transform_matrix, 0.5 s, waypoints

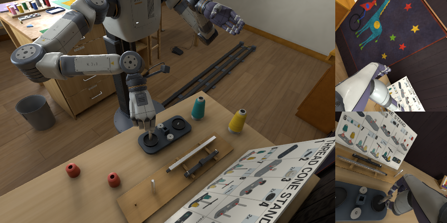R 537 -391 97, 7 -3 -100, 84 -53 7, 6, tips 14 31 124, 17 60 125, 6 45 65, -10 41 59, -22 41 53. L 544 23 348, 62 -78 -2, -76 -61 22, 96, tips 15 12 123, 21 -106 124, 4 -106 125, -13 -107 122, -28 -104 102. Base. Camera 837 -660 601, -44 53 -73, 76 65 2
right matrix: 0.535 0.842 0.069 0.537 0.845 -0.535 -0.025 -0.391 0.016 0.072 -0.997 0.097; gripper: 0.006; thumb: 0.014 0.031 0.124; index: 0.017 0.060 0.125; middle: 0.006 0.045 0.065; ring: -0.010 0.041 0.059; little: -0.022 0.041 0.053
left matrix: 0.187 -0.760 0.622 0.544 0.121 -0.611 -0.783 0.023 0.975 0.221 -0.022 0.348; gripper: 0.096; thumb: 0.015 0.012 0.123; index: 0.021 -0.106 0.124; middle: 0.004 -0.106 0.125; ring: -0.013 -0.107 0.122; little: -0.028 -0.104 0.102
base: 0.000 0.000 0.000

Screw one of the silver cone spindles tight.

right matrix: 0.535 0.842 0.070 0.537 0.845 -0.535 -0.025 -0.391 0.016 0.072 -0.997 0.098; gripper: 0.000; thumb: 0.009 0.043 0.123; index: 0.023 0.049 0.123; middle: 0.006 0.044 0.068; ring: -0.010 0.041 0.061; little: -0.021 0.041 0.055
left matrix: 0.186 -0.760 0.622 0.544 0.121 -0.611 -0.783 0.023 0.975 0.221 -0.021 0.348
